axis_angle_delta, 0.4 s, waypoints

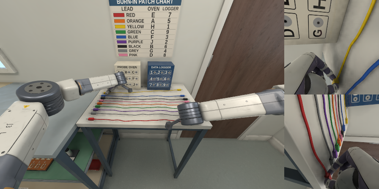R 470 -291 15, -2 -71 -71, 100 -2 0, 0, tips 15 35 124, 16 57 125, 6 44 70, -10 40 62, -21 39 56. L 735 264 16, -5 70 -71, -100 -7 0, 0, tips 15 -37 124, 16 -58 125, 6 -44 70, -10 -40 62, -21 -39 56. Base. Head 0 34. Camera 138 0 400, 83 0 -56, 0 -100 0

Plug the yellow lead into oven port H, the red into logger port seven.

right position: 0.6 0.4 4.9; rotation: 0.00 -0.05 1.00 9.4; gripper: 0.0; thumb: 0.1 0.7 -0.2; index: 0.0 -0.6 -0.2; middle: 0.0 0.0 -0.4; ring: 0.0 0.0 -0.4; little: 0.0 0.1 -0.3
left position: -1.3 0.0 3.4; rotation: 0.00 0.01 -1.00 10.0; thumb: 0.2 -1.5 -0.5; index: 0.2 1.6 -0.6; middle: 0.0 0.0 -0.4; ring: 0.0 0.0 -0.3; little: 0.0 0.0 -0.3
base: 0.0 0.0 0.0
head: -0.1 0.0
